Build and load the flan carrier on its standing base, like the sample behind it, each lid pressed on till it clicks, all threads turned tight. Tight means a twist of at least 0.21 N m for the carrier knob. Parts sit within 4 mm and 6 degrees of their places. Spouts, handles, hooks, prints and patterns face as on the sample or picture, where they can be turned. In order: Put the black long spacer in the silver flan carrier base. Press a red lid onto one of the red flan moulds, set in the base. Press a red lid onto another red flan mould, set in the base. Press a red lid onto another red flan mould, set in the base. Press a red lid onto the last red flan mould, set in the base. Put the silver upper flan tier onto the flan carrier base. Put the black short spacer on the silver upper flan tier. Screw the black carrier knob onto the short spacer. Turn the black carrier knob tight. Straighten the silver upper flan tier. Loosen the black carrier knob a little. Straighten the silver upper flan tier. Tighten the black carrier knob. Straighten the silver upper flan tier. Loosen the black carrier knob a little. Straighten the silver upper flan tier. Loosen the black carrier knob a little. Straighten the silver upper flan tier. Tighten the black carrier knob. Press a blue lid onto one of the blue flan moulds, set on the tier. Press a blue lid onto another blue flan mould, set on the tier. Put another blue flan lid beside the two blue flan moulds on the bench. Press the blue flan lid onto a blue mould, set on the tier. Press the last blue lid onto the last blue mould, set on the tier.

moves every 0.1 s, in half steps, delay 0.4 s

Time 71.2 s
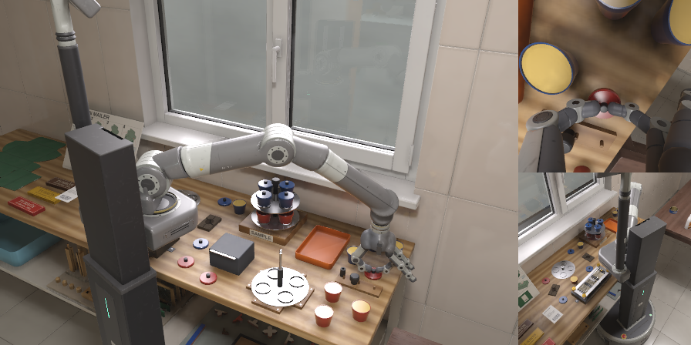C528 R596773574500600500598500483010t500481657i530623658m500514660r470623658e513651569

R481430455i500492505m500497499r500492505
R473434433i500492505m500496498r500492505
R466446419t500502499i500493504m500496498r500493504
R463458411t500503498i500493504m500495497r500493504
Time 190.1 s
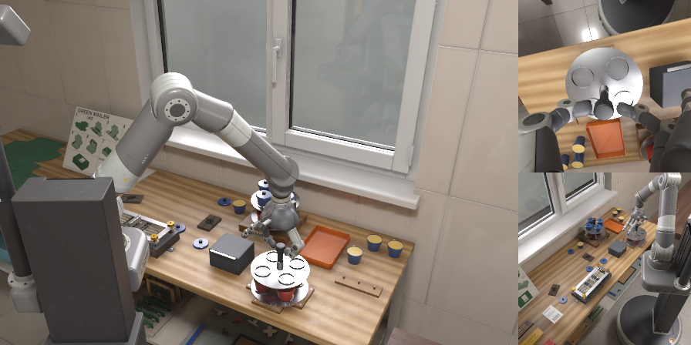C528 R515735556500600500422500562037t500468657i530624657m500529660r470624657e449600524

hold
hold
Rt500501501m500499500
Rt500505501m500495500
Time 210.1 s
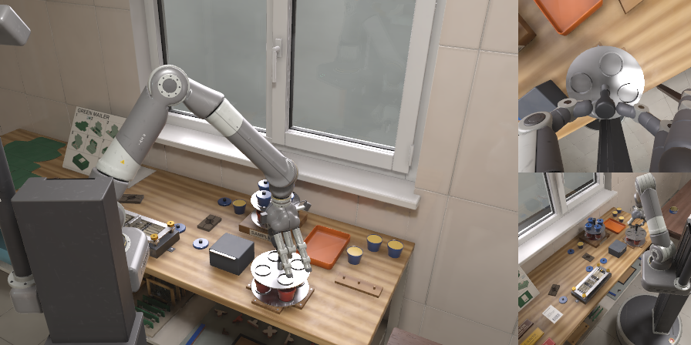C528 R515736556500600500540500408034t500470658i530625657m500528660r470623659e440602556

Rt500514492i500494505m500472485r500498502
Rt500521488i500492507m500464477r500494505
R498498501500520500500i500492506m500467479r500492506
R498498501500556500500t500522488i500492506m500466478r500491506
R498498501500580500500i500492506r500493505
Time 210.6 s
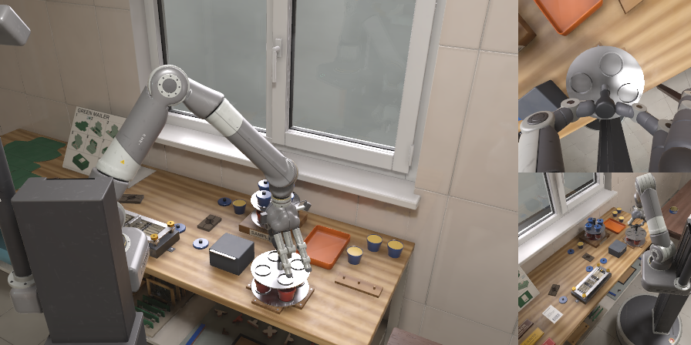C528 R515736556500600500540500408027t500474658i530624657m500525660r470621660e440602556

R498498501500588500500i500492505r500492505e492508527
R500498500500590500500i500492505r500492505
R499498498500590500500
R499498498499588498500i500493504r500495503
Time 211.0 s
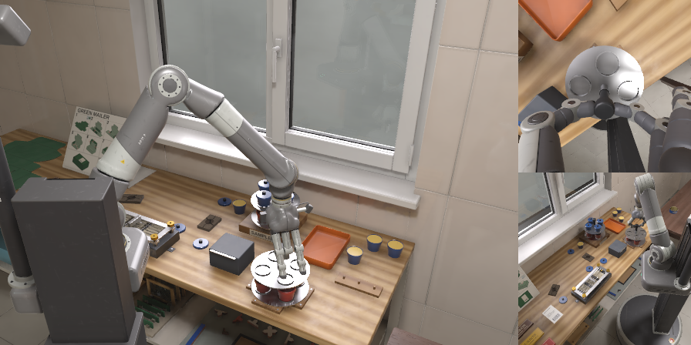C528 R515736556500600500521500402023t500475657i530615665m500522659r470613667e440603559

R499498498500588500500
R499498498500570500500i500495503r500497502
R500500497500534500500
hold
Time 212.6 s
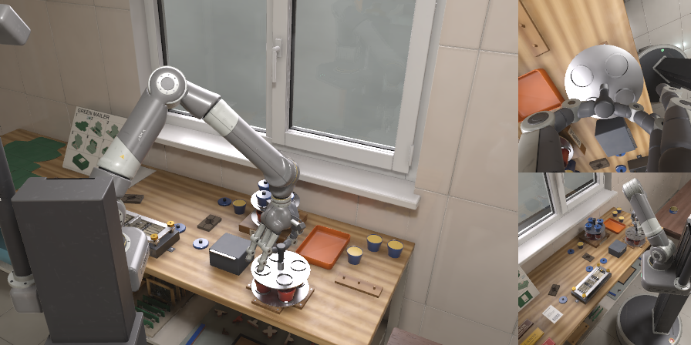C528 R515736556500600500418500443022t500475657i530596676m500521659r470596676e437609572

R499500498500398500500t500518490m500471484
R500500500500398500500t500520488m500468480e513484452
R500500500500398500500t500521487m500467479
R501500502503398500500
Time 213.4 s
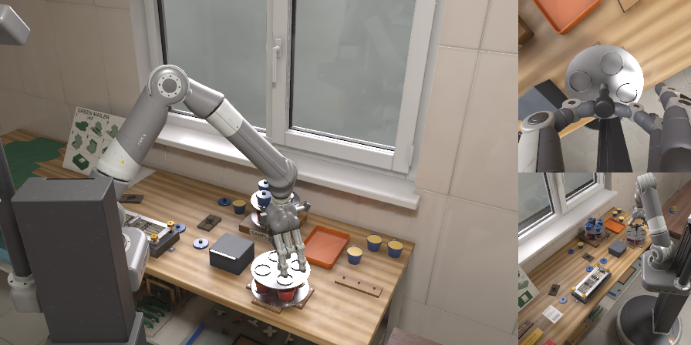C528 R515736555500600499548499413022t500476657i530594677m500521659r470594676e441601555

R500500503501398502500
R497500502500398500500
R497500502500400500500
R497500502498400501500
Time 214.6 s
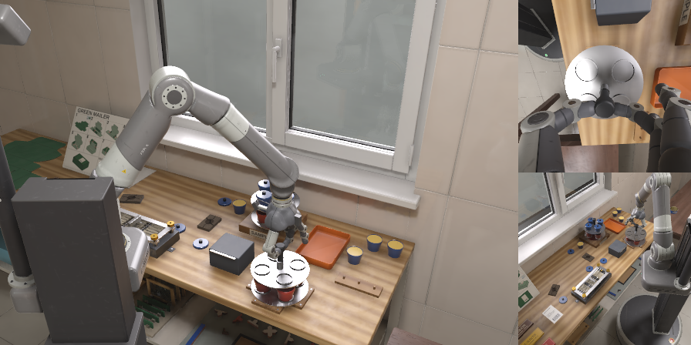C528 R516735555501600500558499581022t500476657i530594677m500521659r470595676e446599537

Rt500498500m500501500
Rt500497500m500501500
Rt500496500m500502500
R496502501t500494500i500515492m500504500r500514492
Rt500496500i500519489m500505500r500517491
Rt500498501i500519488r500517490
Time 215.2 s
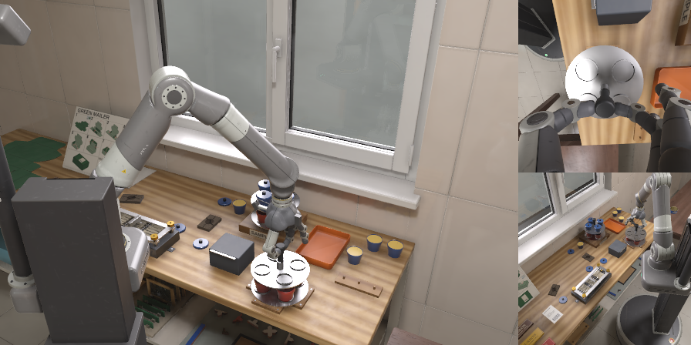C528 R516735555501600500558499581026t500474657i530594677m500524659r470595676e446599536

Ri500516489m500501500r500515490
R500502500i500511492r500513490
R500516500i500508494
R498534501i500504496r500505495
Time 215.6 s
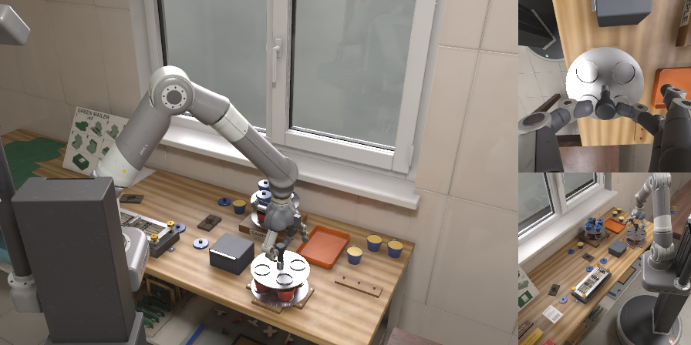C528 R515736556500600500558500581035t500469657i530606671m500528660r470606671e446599537

R498548501
R500552503i500501499r500502499
R500542500i500503497
R500526500i500503497
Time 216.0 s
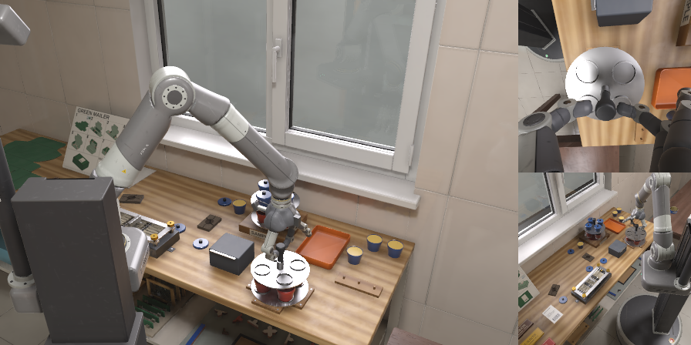C528 R515737555500600500559500581037t500469658i530622659m500529660r470622659e446599537

R500510500i500505496
hold
Ri500505496
R499500498
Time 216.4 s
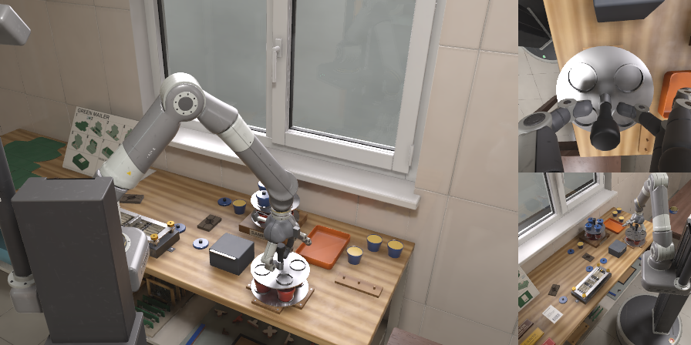C528 R515747556500600500559500581037t500469658i530621660m500529660r470625656e452604539

Rt500504500m500496500
R500500500t500505500
Rm500496500
Rt500503500m500496500
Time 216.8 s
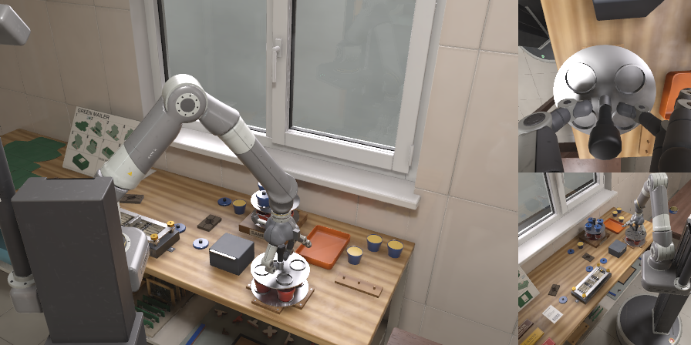C528 R515749556500600500559500581037t500469658i530623658m500529660r470625657e453605539

Rt500503500m500496500
Rm500496501
Rt500503500m500496501
Rt500503500m500495500
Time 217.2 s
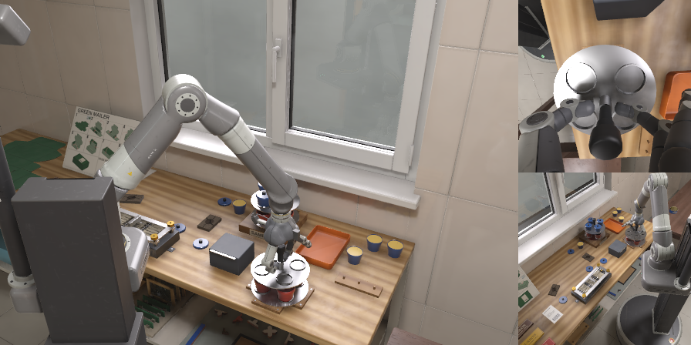C528 R515749556500600500559500581030t500473658i530625657m500526660r470625657e453605539

Rt500504500m500495500
Rt500504500m500500499
Rt500502498i500499501m500495497
Rt500508495i500496504m500484491r500496503
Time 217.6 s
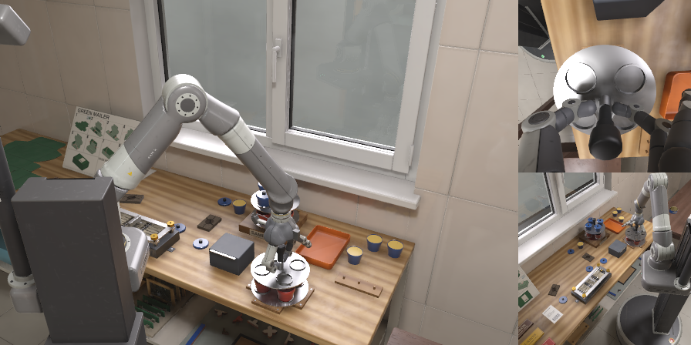C528 R515749556500600500559500581023t500475658i530625657m500521660r470625657e453605539

Rt500513491i500493506m500475485r500493506
Rt500515491i500491507m500473483r500493506
Rt500516491i500491507m500473484r500492506
R499494498i500494505r500492506
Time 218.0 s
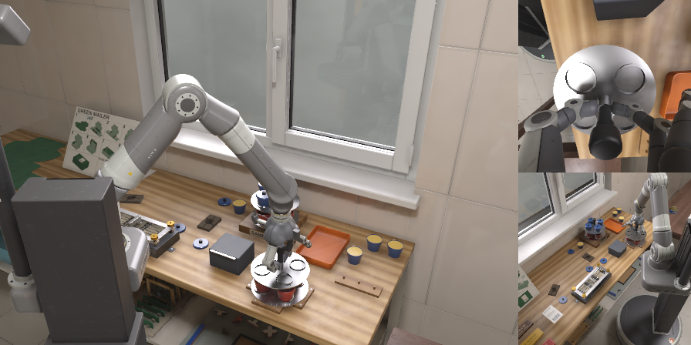C528 R515749556500600500559500581018t500478658i530625657m500520660r470625657e453605539

R499492498i500497502r500492506
Rm500473483r500492505
Ri500498501r500492505
Ri500497502r500493504
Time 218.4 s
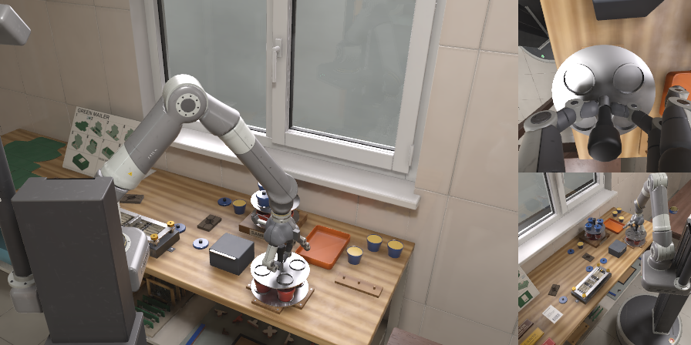C528 R515749556500600500559500581015t500479657i530611669m500518659r470615665e453605539

Ri500496502r500493504
R500494500500498500500
R500494500500488500500
R499494498500476500500i500496502r500497501
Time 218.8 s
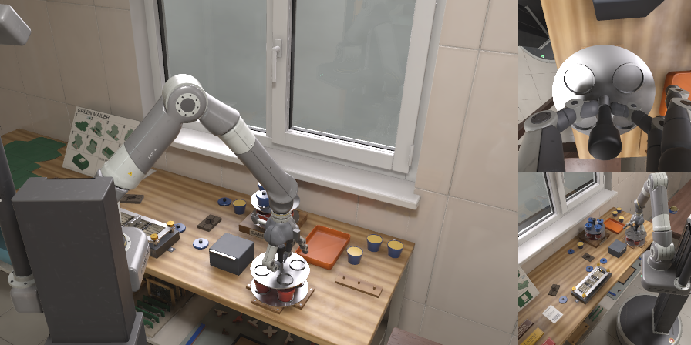C528 R515749556500600500559500581015t500479657i530608670m500518660r470606671e453605539

R499494498500472500500i500495503
R500494500500474500500r500497501
R500496500500484500500i500497501r500497501
R499500498
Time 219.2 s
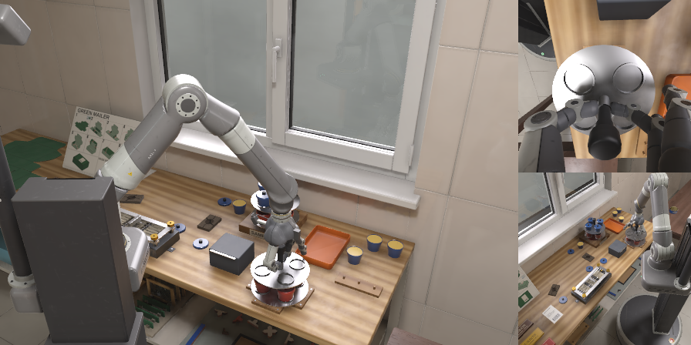C528 R515749556500600500553500585015t500479657i530604672m500518660r470600674e453605539

hold
Ri500497501
hold
hold
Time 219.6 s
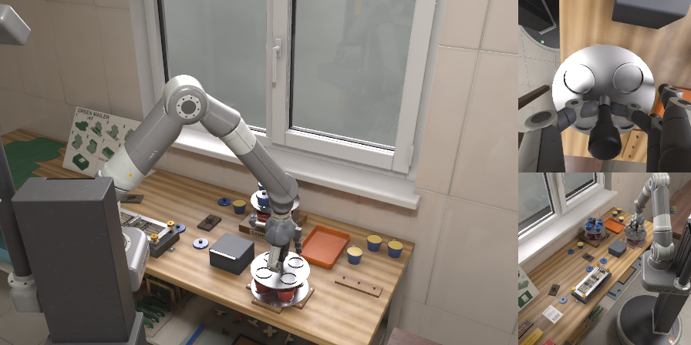C528 R515749556500600501540499592015t500479657i530598675m500518660r470596676e454605537

hold
Rt500508496m500485493
Rt500500501i500501500m500499500
Rt500498500m500501500
Rt500497500m500502500
Rt500496499m500502499
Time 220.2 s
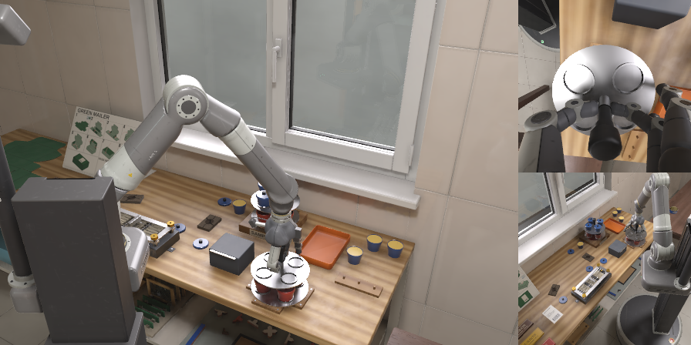C528 R515749556500600501540499592015t500479657i530596676m500518660r470595676e454605537

Rt500492500i500508496m500507499r500508496
Ri500516491m500510499r500517491
Ri500520487m500508500r500517490
Ri500517487m500503500r500516489
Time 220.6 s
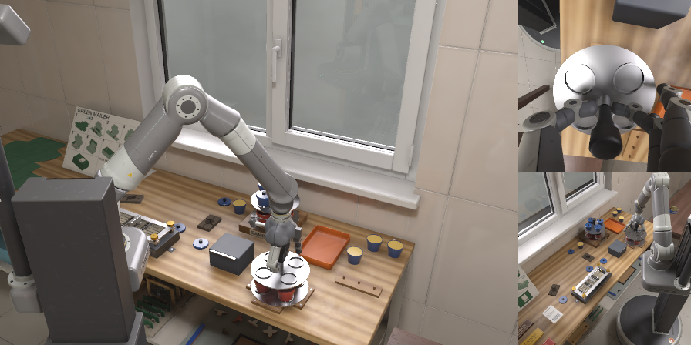C528 R515749556500600500540500592021t500477658i530597676m500521661r470595676e453605537

Ri500512490r500514490
Ri500508494
Ri500504497r500506495
R500492500i500502499
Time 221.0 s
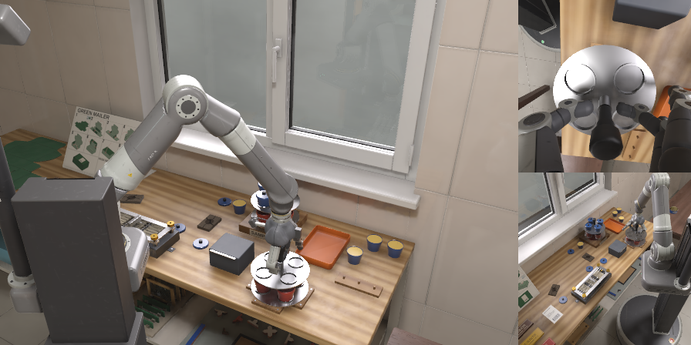C528 R515749556500600500540500592036t500470658i530614666m500529660r470611667e454605537

R500476500
R498462501r500504496
R498454501
R500456500
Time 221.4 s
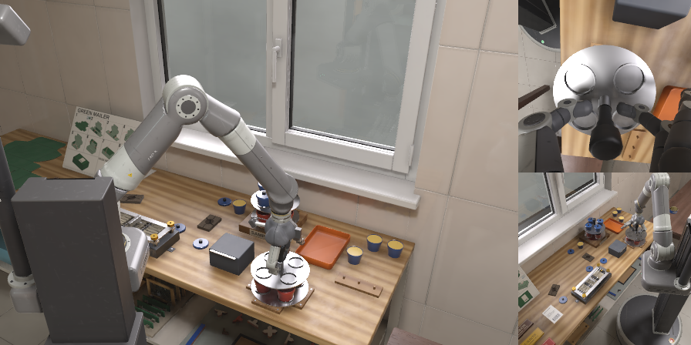C528 R515749556500600500540500592037t500469658i530624658m500529660r470623659e454605537

R502460499
R500472500
hold
hold
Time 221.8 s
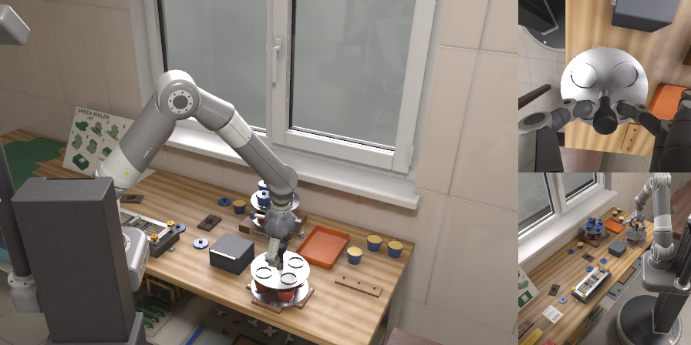C528 R515740556500600500540499592037t500469658i530625657m500529660r470622660e449601536

hold
hold
Rt500504500m500496500r500503497
Rt500505500m500495500
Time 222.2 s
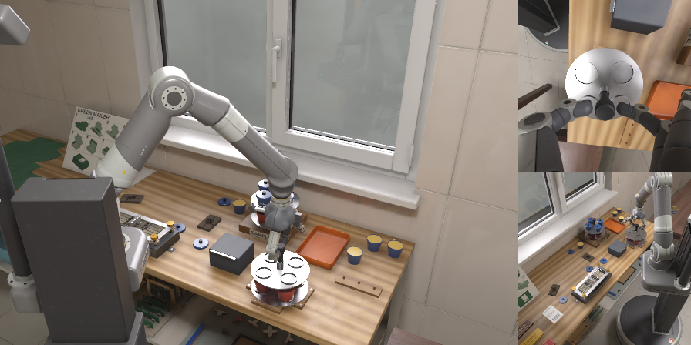C528 R515736556500600500540500592037t500469658i530625657m500529660r470622660e446599535

hold
Rt500503500m500495500
Rt500499500m500501500
Rt500506496i500498501m500487494r500502498
Rt500515491i500495504m500474485r500499501
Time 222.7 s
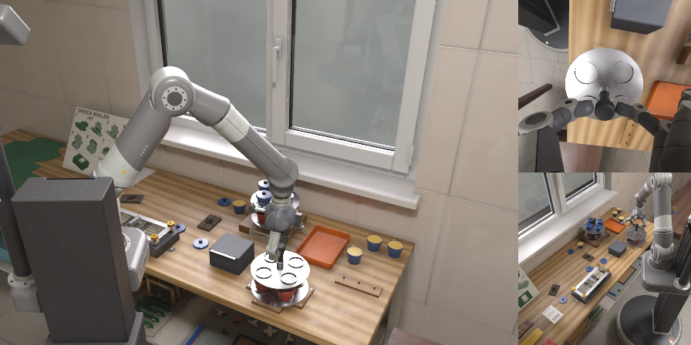C528 R515736556500600500540500592031t500471658i530625657m500526660r470621660e446599535

Rt500521487i500493506m500465477r500495504
Rt500520489i500492506m500468479r500493506
Rt500522489i500492506m500466479r500492506
R499496498500506500500i500492506r500493505
R499498498500542500500i500492505r500496503
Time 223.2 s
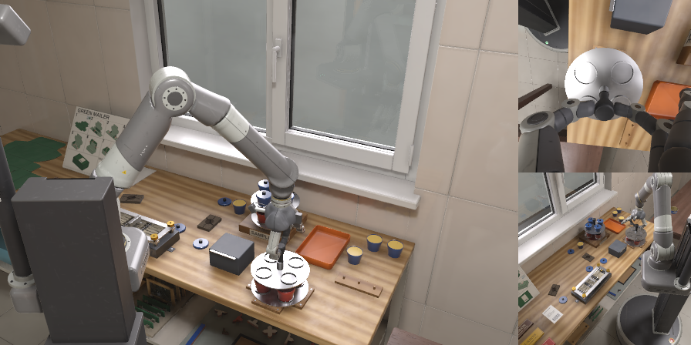C528 R515736556500600500540500592025t500474657i530622659m500523659r470620662e446599535

R500498500500582500500i500492505m500465477e494500519
R500498500500598500500i500492505
R499498498500602500500i500492505r500500499
R499498498498602501500i500492504r500499500
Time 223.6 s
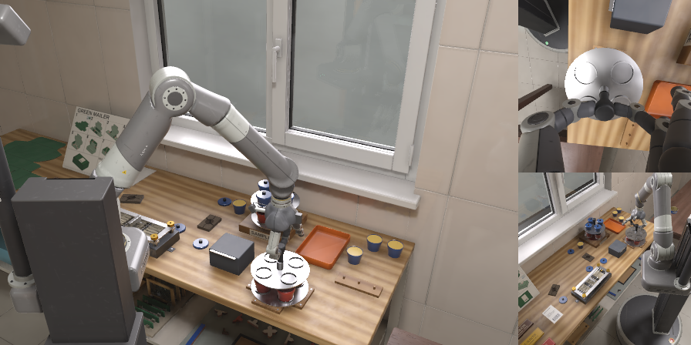C528 R515736556500600500541500591023t500476657i530613666m500522659r470609669e446599535

R499498498498602501500
R499498498500600500500i500496501r500494503
R499498498500600500500i500497501r500493504
R499498498500602500500r500493504
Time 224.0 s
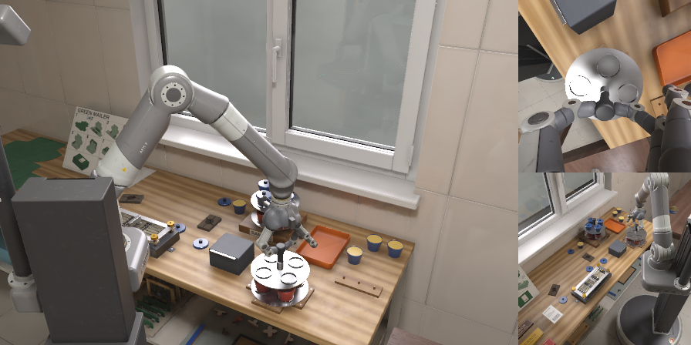C528 R515736556500600500590500544023t500476657i530603673m500523659r470608670e445599540

R499498498500600500500r500494503e491504526
R497498500500600500500
R497498500500602500500
R497498500500602500500r500497501
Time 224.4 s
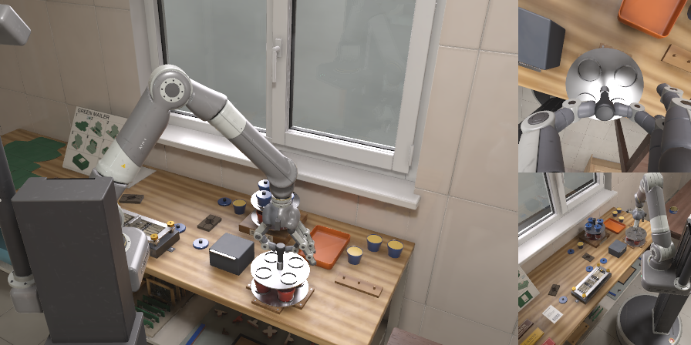C528 R515736556500600500595500468023t500476657i530596675m500523659r470603673e443600548

R497498500500602500500
R497498500500602500500
R497498500500600500500
R497498500500600500500
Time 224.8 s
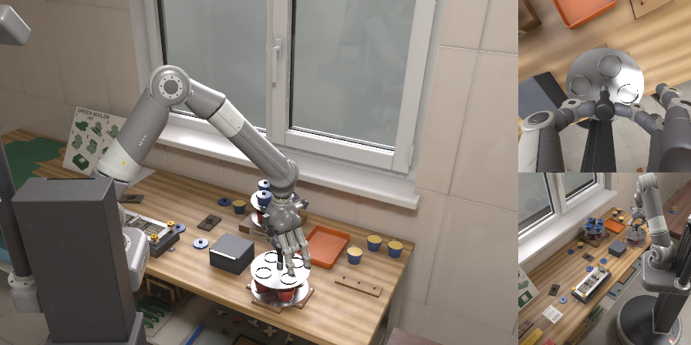C528 R516736556500600500546500411023t500476657i530595676m500522659r470597675e441602555

R497498500500594500500e490514534
R497498500500560500500
R498498501500522500500
hold
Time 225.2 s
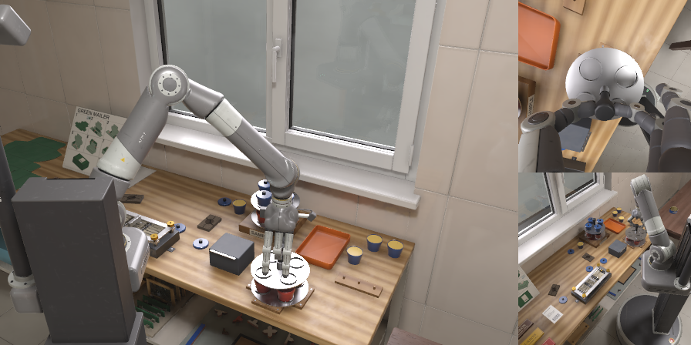C528 R516736556500600500470500404023t500476657i530595676m500522659r470595676e439605564

hold
R498498501500524500500
R498498501500544500500
R498498501500534500500
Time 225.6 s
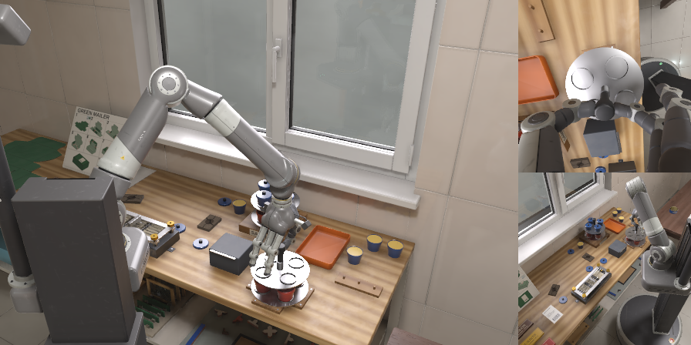C528 R516736556500600500432500427023t500476657i530595676m500522659r470595676e438607569

hold
hold
R497498500500542500500
R497498500500574500500
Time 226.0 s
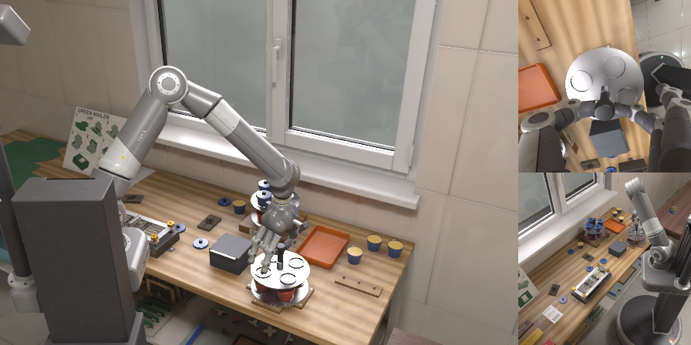C528 R516736556500600500421500438023t500476657i530595676m500522659r470595676e437608571

R497498500500556500500
hold
Rt500522487m500467479
hold
